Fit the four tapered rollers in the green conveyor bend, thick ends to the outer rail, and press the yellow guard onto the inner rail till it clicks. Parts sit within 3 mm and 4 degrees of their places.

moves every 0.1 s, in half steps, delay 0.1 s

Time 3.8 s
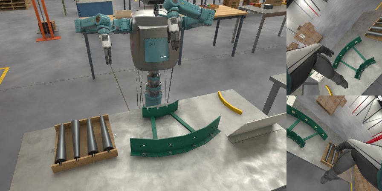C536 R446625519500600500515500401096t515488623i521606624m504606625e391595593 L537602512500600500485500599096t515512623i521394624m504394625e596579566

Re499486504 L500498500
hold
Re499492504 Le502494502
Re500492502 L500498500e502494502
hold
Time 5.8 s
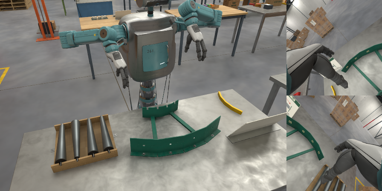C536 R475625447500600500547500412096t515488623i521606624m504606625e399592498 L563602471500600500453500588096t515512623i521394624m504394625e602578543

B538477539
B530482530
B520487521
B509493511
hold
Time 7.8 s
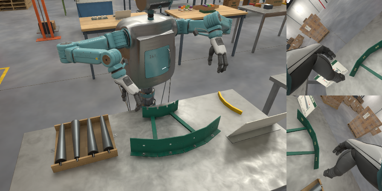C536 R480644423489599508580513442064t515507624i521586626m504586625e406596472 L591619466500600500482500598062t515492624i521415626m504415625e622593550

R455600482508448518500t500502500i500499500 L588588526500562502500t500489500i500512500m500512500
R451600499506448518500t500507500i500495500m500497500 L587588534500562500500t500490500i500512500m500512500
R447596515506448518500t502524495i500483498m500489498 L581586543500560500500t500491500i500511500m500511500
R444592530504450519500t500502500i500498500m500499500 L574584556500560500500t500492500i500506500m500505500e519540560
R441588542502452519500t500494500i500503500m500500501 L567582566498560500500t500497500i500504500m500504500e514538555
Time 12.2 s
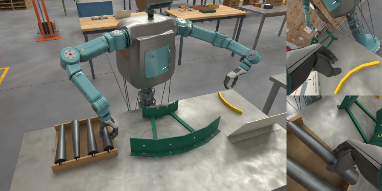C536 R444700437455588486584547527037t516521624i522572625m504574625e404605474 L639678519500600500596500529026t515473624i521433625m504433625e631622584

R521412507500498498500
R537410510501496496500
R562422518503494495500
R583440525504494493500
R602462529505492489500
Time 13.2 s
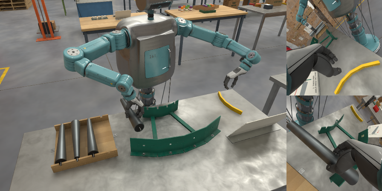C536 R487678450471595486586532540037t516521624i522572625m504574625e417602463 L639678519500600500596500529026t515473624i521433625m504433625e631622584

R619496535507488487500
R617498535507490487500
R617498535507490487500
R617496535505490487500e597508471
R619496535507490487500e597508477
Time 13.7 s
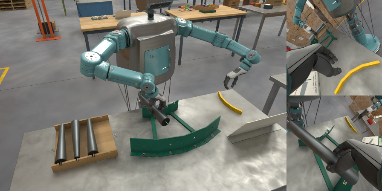C536 R519678459482598490584521550037t516521624i522572625m504574625e441604452 L639678519500600500596500529026t515473624i521433625m504433625e631622584

R619496535507490487500e598514485 Le502492500
R617498535507490487500e600516492
R615498534507490487500
R615498534508490490500
R614504532510490490500
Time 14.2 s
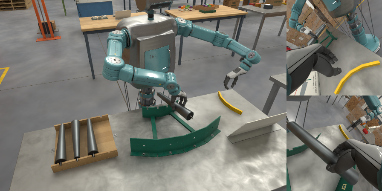C536 R550678468493600496580508559037t516521624i522572625m504574625e468609451 L639678519500600500596500529026t515473624i521433625m504433625e632621584

R603518527513490495500
R587532522516492500500
R562546514517496506500e581546539
R539554509515498507500e567542538
R518548504511498507500t501529491i499480495m501488497e544534531
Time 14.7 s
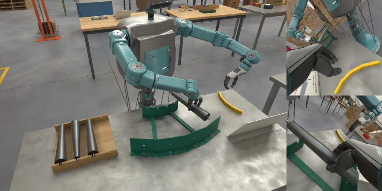C536 R571688474491599510577501564037t516521624i522572625m504574625e491621459 L639678519500600500596500529026t515473624i521433625m504433625e632621584

R506536501507500504500e526526520
R500520498503500503500
R500510498
hold
hold
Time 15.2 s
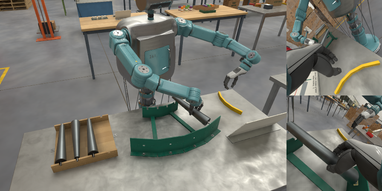C536 R572694474488598514576500565037t514521624i521572625m505574626e495625463 L639678519500600500596500529026t515473624i521433625m504433625e632621584

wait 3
Rt504529491
hold
R498498500
hold
hold
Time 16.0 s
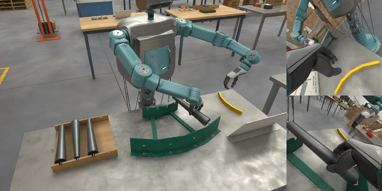C536 R571694474489598513576500564037t515521624i521572625m505574626e494625463 L639678519500600500596500529026t515473624i521433625m504433625e632621584

hold
R500500498
R501502496
R503506495
R506508493
R508508492502502500500
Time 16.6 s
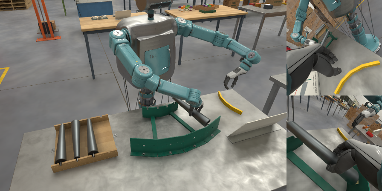C536 R572696473488598513576500564037t515521624i521572625m505574625e496626464 L639678519500600500596500529026t515473624i521433625m504433625e632621584

R510506490
R510502490
R508500492
R506498493
R503498495
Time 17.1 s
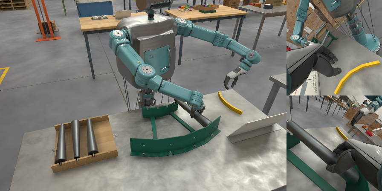C536 R574697471488598515577500564037t515521624i521572625m505574626e500627467 L639678519500600500596500529026t515473624i521433625m504433625e632621584

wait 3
R500498500
hold
hold
R502498500498500500500
R502500498
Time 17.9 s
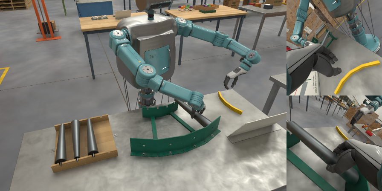C536 R574697470489598514577500564037t515521624i521572625m505574626e500627467 L639678519500600500596500529026t515473624i521433625m504433625e632621584

R503502497497500497500
R505506497495500495500
R503510497492500492500
R500510498492500492500
R500508500491500494500
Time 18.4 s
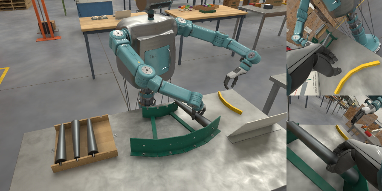C536 R575700469493599508577500564037t515521624i521572625m505574625e498628466 L639678519500600500596500529026t515473624i521433625m504433625e632621584

R500508500493500494500t503522494i499485496m500491497
R500506500495500495500t501508499i500495499m500497499
R500504500497500497500t500499500i500501500m500501500
Rt500499500
Rt500499500i500502500m500502500
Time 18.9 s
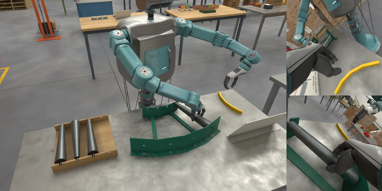C536 R575701469497600504577500564041t516519624i522574626m505575626e496629465 L639678519500600500596500529026t515473624i521433625m504433625e632621584

Rt500499500i500502500m500503500
Rt500495500i500506500m500506500
Rt500494500
Rt500496500i500503500m500502500
Rt500499500
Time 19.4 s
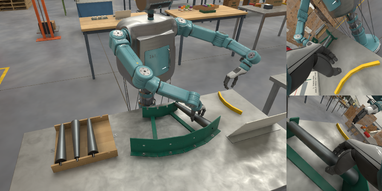C536 R575701469497600504577500564052t515513625i522579626m504581626e496628465 L639678519500600500596500529026t515473624i521433625m504433625e632621584

hold
hold
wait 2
R500498500i500501500
R500490500t500498500i500503500m500502500
R498476500
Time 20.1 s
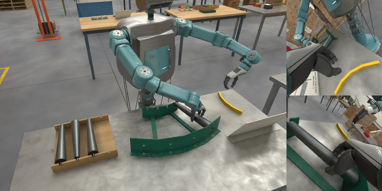C536 R575701469496600504577500564051t515514625i522579626m504580626e496628465 L639678519500600500596500529026t515473624i521433625m504433625e632621584

R492456498e481468477
R482440496500502500500
R459436491497504503500
R436444485495504505500
R413460478494506507500
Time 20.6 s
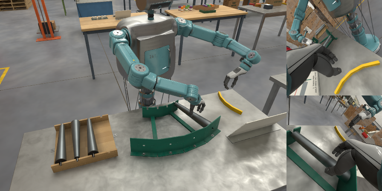C536 R569688468495600502578502562055t515512625i522582626m504582626e485618456 L639678519500600500596500529026t515473624i521433625m504433625e632621584

R395480474494508507500e403462466
R385492472494508509500e399466473
R381498471494508509500e399472483
R381502471493508511500e397480493
R382500469493508511500e402478500
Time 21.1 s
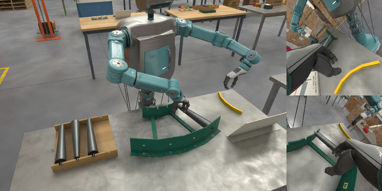C536 R540684461489599496582511556055t515512625i522582626m504582626e458610450 L639678519500600500596500529026t515473624i521433625m504433625e632621584

R382500469493508511500e400480508
R382500469493508511500e404484515
R381502471493508511500e403484523
R382502469493510511500e405484530
R382500469493510511500e408488537
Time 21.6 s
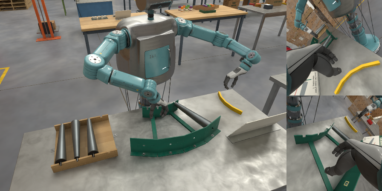C536 R508684453480598491585522548055t515512625i522582626m504582626e432605455 L639678519500600500596500529026t515473624i521433625m504433625e632621584

R382500469493508511500e413490542
R382500469493508511500e422492544
R384502470495508511500
R382502469495510511500
R382500469493510511500
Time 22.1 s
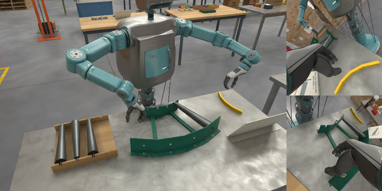C536 R477684445470595488586532540055t515512625i522582626m504582626e411603468 L639678519500600500596500529026t515473624i521433625m504433625e632621584

R382500469493508511500
R384502470495508511500
R386508470495508511500
R390514471495508511500
R405528476496508509500
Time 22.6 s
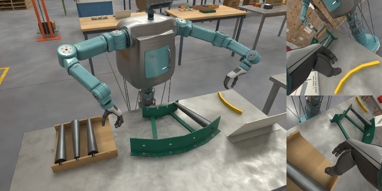C536 R445685437461591486585541531055t515512625i522582626m504582626e399603480 L639678519500600500596500529026t515473624i521433625m504433625e632621584

R422540480496506507500
R448542486497504505500
R471536491497502503500
R488524497
R496512499500500502500
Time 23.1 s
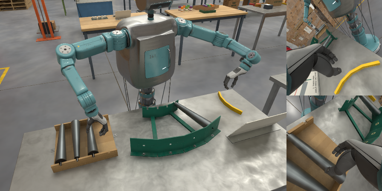C536 R430694433456589486585546527055t515512625i522582626m504582626e399603481 L639678519500600500596500529026t515473624i521433625m504433625e632621584

R500504500
hold
hold
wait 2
R498506498
R495514497
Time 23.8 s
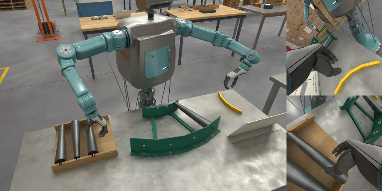C536 R429695433455588486584547527055t515512625i522582626m504582626e399604480 L639678519500600500596500529026t515473624i521433625m504433625e632621584

R490524498
R484532496
R483534494
R483532494t500503500i499497500m500497500
R487526495t500509500i499492500m500491500
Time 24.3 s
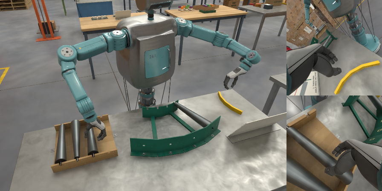C536 R426702432455588486584547527055t515512625i522582626m504582626e401605477 L639678519500600500596500529026t515473624i521433625m504433625e632621584

R492516498t500512500i500488500m500488500
R498508500t500512500i500488500m500487500
Rt500500499i500497500m500498500
Rt501511497i500495498m500498498
Rt502523494i499489497m500494497
